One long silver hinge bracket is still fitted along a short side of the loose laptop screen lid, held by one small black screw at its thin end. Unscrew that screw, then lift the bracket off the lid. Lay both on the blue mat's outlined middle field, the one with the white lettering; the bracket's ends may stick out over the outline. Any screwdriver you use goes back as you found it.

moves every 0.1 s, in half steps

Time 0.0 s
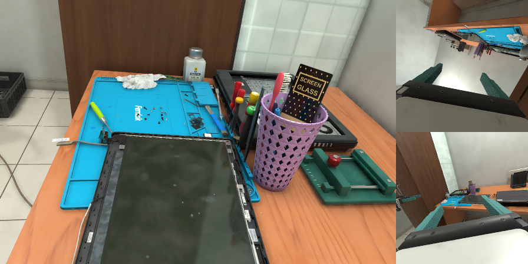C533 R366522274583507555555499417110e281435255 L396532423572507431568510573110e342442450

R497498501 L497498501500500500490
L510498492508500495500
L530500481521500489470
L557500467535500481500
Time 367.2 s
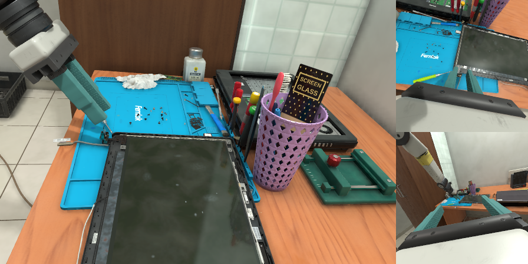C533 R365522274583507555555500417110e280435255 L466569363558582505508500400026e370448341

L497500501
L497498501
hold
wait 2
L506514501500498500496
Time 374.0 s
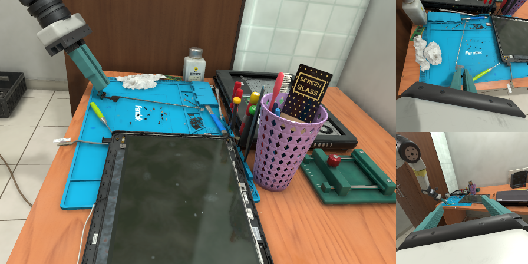C533 R365522274583507555555499417110e280435255 L455577406557582492486500401008e384458359

L497502501501500503516
hold
hold
hold
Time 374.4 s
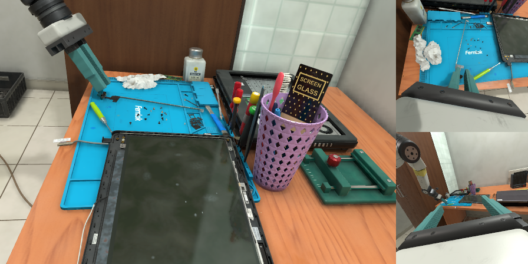C533 R365522274583507555555499417110e280435255 L455577406556582493486500401024e384458359

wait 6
L498498499
hold
hold
hold
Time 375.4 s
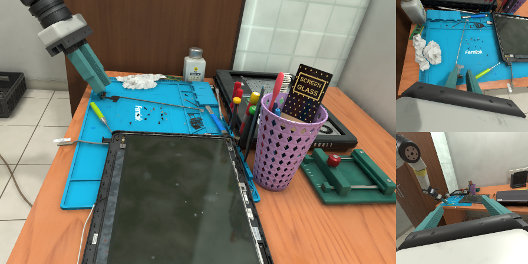C533 R365522274583507555555499417110e280435255 L455577406556583493486500401024e384458359

L496488502498500499503
L492478502498500499506
L490466501
L487456494500500500519
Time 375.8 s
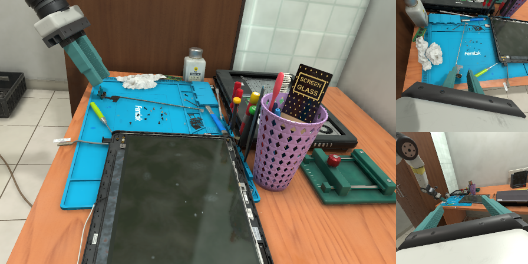C533 R365522274583507555555499417110e280435255 L453572406556582492487500401040e382455360

L478442487
L470430477500500500520
L466426472
L467428470500500500510
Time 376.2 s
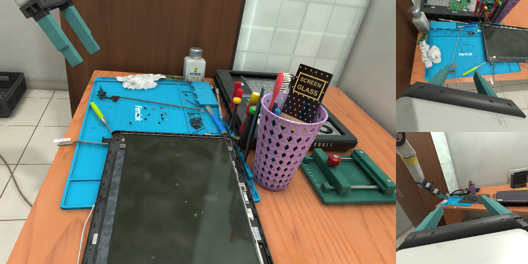C533 R365522274583507555555499417110e280435255 L447557401556582492487500401079e372441358

L471442475
L478458482
L489478491
hold
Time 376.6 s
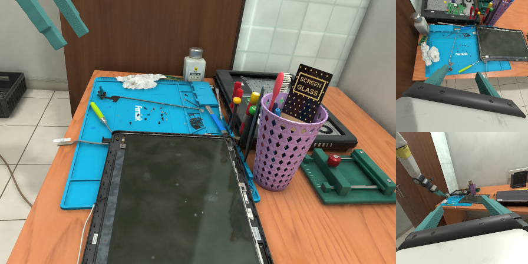C533 R365522274583507555555499417110e280435255 L443550398556582492487500401080e364431357

hold
hold
hold
hold
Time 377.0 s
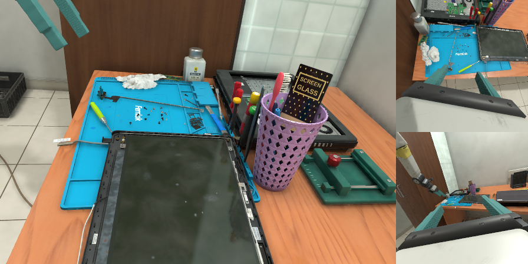C533 R365522274583507555555499417110e280435255 L444550398556582492487500401080e364431357

hold
hold
hold
hold
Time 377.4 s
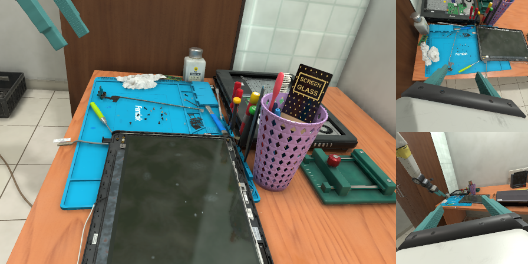C533 R365522274583507555555499417110e280435255 L444550398556582492487500401080e364431357

done
